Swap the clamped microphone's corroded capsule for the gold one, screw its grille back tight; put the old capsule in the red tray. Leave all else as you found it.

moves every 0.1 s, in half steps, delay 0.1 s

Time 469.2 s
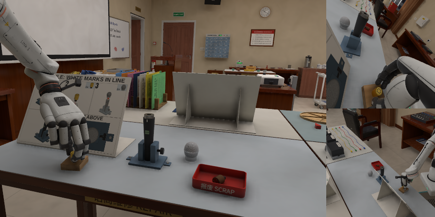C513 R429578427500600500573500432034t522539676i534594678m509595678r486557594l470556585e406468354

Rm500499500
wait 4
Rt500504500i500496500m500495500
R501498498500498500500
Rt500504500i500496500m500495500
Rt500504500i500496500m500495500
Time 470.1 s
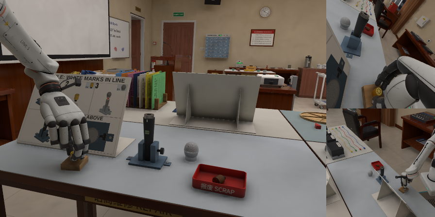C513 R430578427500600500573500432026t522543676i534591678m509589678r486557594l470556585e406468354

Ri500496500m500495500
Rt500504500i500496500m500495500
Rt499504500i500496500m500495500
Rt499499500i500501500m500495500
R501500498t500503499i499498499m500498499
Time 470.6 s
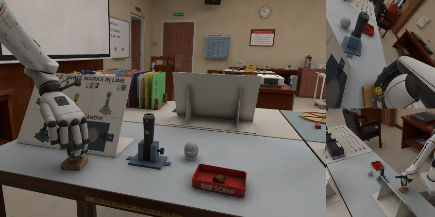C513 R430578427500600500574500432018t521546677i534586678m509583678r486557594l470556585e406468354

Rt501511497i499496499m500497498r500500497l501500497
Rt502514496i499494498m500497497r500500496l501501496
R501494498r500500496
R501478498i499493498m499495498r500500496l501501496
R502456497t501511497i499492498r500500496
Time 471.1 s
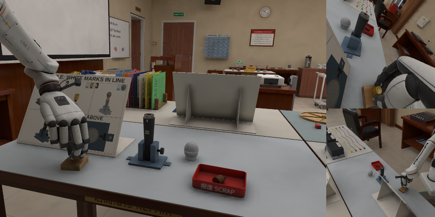C513 R430578427500600500574500432015t522548676i534587678m509582677r486557590l470556581e406468354

R511440498500494500500r500501496l501501497
R526432502500484500500t501512497i498491498r500501496l500501497
R548428506499470502500t502514496i498490497r500501496l500501497
R566428509500458500500t502516495m500496498r500501496l500501497
R576428512500450500500i498489496m500495498r500501496l500501497
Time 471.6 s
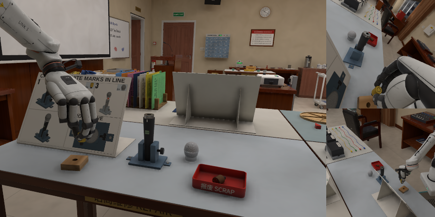C513 R437561428499600500584500446014t522549676i534587678m508580677r486558584l470558576e407466345

R580428513501446498500l500501497
R585432514500444497500r499502498
R592436514500440497500
R594446515501438498500
R594452515504438498500
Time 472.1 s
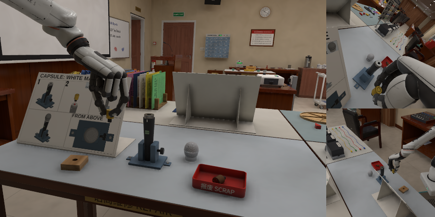C513 R460543432499600498600501496013t522549676i534587678m508580677r486560580l469559572e408464331

R586460515504442498500
R576468512504448498500
R570474510504454498500
R563476510504460498500
R550482507504468498500
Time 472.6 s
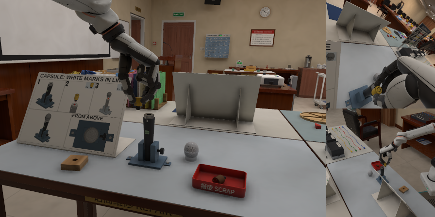C513 R481534436499600498590502544013t522549676i534587678m508580677r486560580l469559572e407463326

R538488506505476496500
R519494502504488498500
R506498499
Ri498488497m500496499r500501499
hold
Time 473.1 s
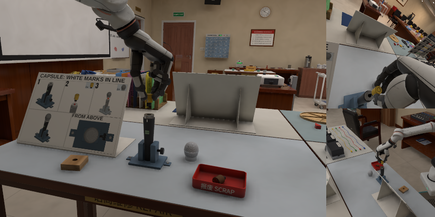C513 R488532437500600500582500557013t522549676i534587678m508580677r486560580l469559572e408463328

R498500499501500498500
hold
R500506497501500498500
R500516497507496498500
R498524496511494496500
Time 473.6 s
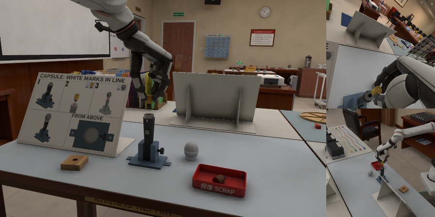C513 R488533437501600501582499558013t522549676i535587679m508580677r486561579l469559572e408463327

R499526494511494496500i497487495
R499520494508496496500
R501510496
hold
hold
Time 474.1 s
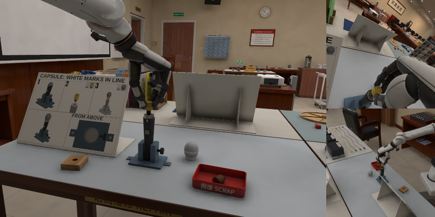C513 R488538437504600508579492560013t521549676i534586678m508579677r486561579l469559572e405463323

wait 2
R501500498497500500500
R501502498
R500504500
R500508500
R500510500
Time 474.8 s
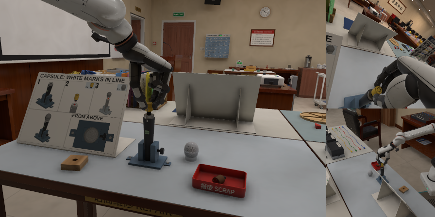C513 R488539437504600506579493560013t521549676i534586678m508579677r486561579l469559572e406463324

R500510497
R500508497
R500508497
R500508500m500497499
hold
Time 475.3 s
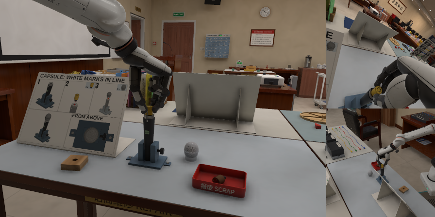C513 R488542437504600506579493560013t521549676i534586678m508579677r486561579l469559572e406463324

R500502497
R500502497
hold
Rt502512497i498490497m500498499
Rt501504499i499497499m500499500
Rt500499500i500501500m500501500
Rt500499500i500501500
Rt500498500i500502500m500502500
Rt500498500i500502500m500503500
R498496499t500494500i500505500m500508500r500499502l500499502
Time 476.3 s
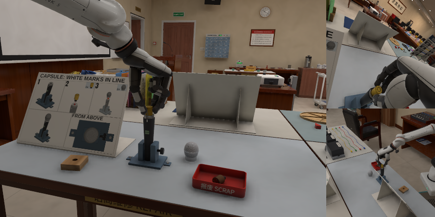C513 R488542437504600507579493560017t521547676i534589678m508581677r486561579l469559572e406463324

R498480499t500489500i499510500m500518500r500496504
R501460498t500484500i499514499m500520500r500497509l501497507
R507448500499494502500t500484501i500514500m501518501r500499506l501498505
R512448501496486505500t500490501i500508500r500500504l502497505
R516464505494480505500r500500503l501499506
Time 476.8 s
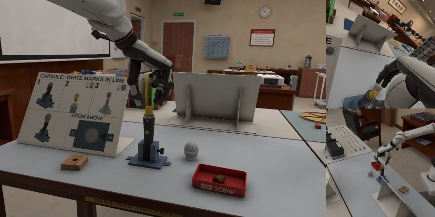C513 R488535437503600506578493562052t521530676i534604678m508603678r486557587l469556578e406463324

R521480506492474507500m500501500
R524496505492472507500r500500503
R528500506492470507500r500500503
R530510507491468508500r500500503l500500501
R536522509491466508500
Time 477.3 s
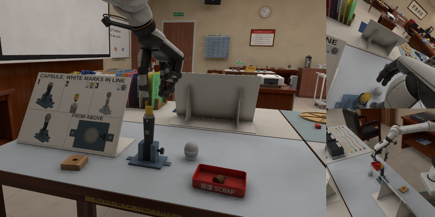C513 R494531439497600499561503579060t521526677i534607678m509607678r486557591l470555584e412464332

R542534511490464507500
R546542512488462506500
R549552514486460505500
R554560515485456504500
R560570517483452502500
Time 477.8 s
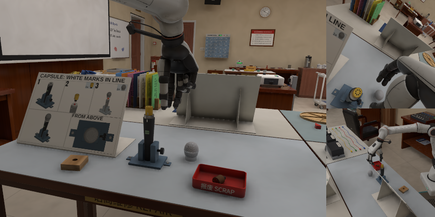C513 R504539441494599487534514593060t521526677i534607678m509607678r486557593l470555585e429469347

R560576517483450500500
R555574517484454498500
R552568514486458499500
R538550509488468499500
R524534505494480498500
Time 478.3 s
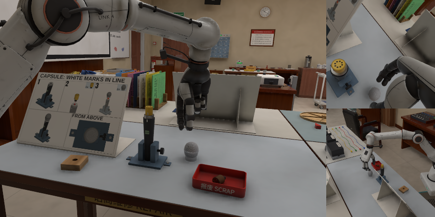C513 R521559446504595469487531594060t521526677i534607678m509607678r486557593l470555585e452487365

R509512502
R503502500500498497500
hold
R498498499500500500500
hold
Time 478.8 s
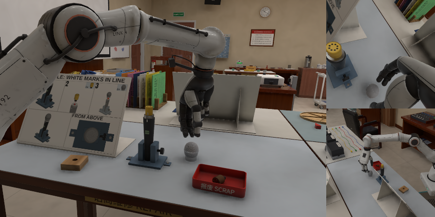C513 R525564446508594467479534591060t521526677i534607678m509607678r486557593l470555585e455492369

hold
hold
hold
R498498499
R497498500
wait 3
R500514497t500501500i500499500m500499500
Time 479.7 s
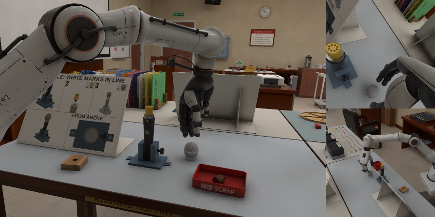C513 R524564447508594467479534591060t521526677i534607678m509607678r486557593l470555585e455492369

R498532499
R500548500
R500554500m500499500
R500548500
R498536499
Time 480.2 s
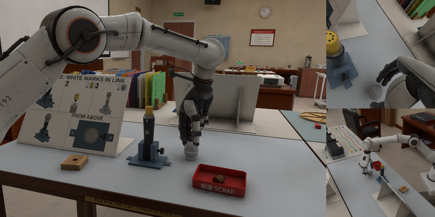C513 R525574447508594466479535591058t521527677i534606678m509606678r486557593l470555585e456493370

R498518499
hold
hold
hold
Rt500504500i500497500m500497500
R500498497500498500500t500506500i500495500m500495500
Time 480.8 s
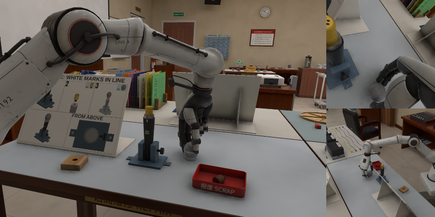C513 R525579447508594467479534592058t521527677i534606678m509606678r486557593l470555585e456493370

Rt500506500i500495500m500495500
Rt500506500i500495500m500495500
Rt500500499i500499500m500495500
Rt500504499i500498500m500498500
Rt501510498i499496499m500497498r500500498l501501498
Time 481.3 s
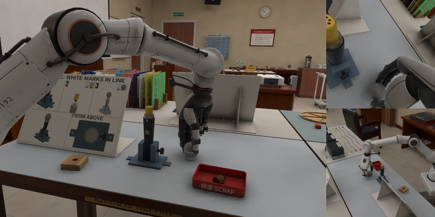C513 R525579447508594467478534591048t521530677i534601678m509599679r486557593l470555585e456494370

Rt501517497i499494499m500495498r500500496l501501496
Rt501518496i499493498m500493497r500500496
Ri499492498r500500496l501501496
Rt501516497r500500496l501501496
R500496500t501515497r500501496
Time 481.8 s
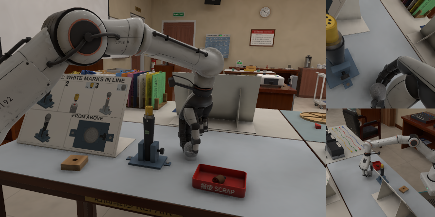C513 R525579447508594467478534591045t521534676i534601678m509600678r486557588l470557580e456494370

R498478499r500501496l500500497
R496454499r499501496l500500497
R485428496501490498500
R470410493500476500500r499501497l500501497
R462400491500468500500
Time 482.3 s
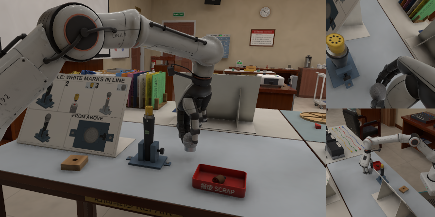C513 R523568446510594468473534590045t521533676i534601678m509600678r486558583l470557575e455492369

R456398489499464502500
R451398488499460502500r500502498l500501498
R448400486498458503500
R442410484496452502500
R435420483496446502500
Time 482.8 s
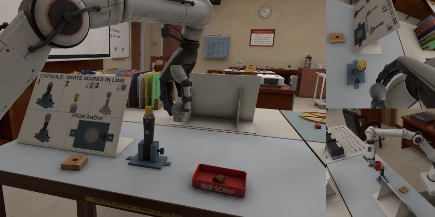C513 R511541444522594474442534574045t521533676i534600678m509600678r486560579l469559572e449486367

R430438483496442502500
R427454480496440502500
R428472479496438502500
R431484478495440504500
R448496483495454504500
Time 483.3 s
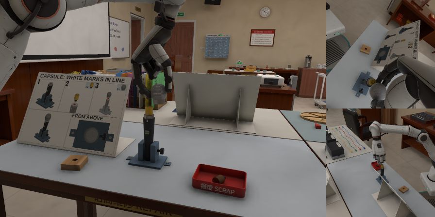C513 R493528440534593490412535531045t521534676i534600678m509600678r486560579l469559572e439479364

R464500488498470503500
R482502491498486503500
hold
hold
hold
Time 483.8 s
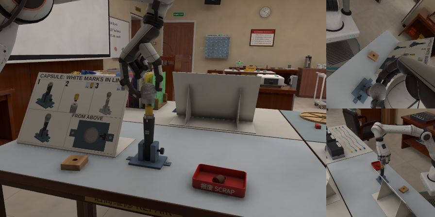C513 R487528439535594496407535513045t521534676i534600678m509600678r486560579l469559572e435476362

R500500497499500502500
hold
R501506498
R504516501500500503500
R504528501501500506500
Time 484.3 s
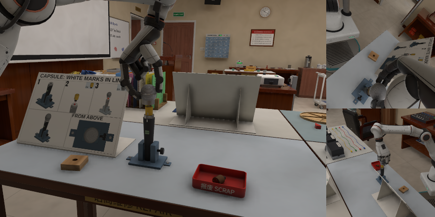C513 R487529439534594495407534513045t521534676i534600678m509600678r486560579l469559572e435477362

R503536500
R500532497
R500522497
R500514497
R500510497
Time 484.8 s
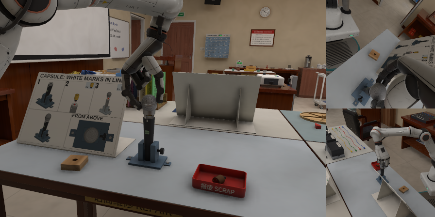C513 R488538439531595495406532513045t521534676i534600678m509600678r486560579l469559572e436477362

R500506497
hold
hold
R500500500500520497500t501518497i499491499m500492498r500501500
R499500502499544494500t502524495i499488498m499489497
